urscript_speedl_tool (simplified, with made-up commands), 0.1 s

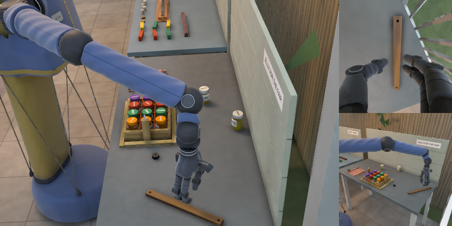R 2 1089 1070, -1 100 1, -57 1 -82, 37, tips 0 -31 176, 15 29 178, -15 29 178. Base. Camera 1185, -4 58 82, 100 6 0

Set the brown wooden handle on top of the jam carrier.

speedl(in_tool([0.024, 0.012, 0.046, -0.01, 0.01, -0.18]), a=5)
rq_move(192)
set_thumb([0.000, 0.000, 0.000])
set_index([0.000, 0.000, 0.000])
set_middle([0.000, 0.000, 0.000])
set_base([0.000, 0.000, 0.00])
